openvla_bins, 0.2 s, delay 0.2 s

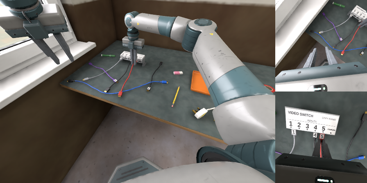R -27 -208 732, -1 67 74, 93 28 -24, 7. L -282 -126 387, -15 40 90, 91 -30 28, 38. Camera 1252, 0 -67 -74

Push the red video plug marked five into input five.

127 130 126 127 128 130 0 128 128 128 128 128 128 77
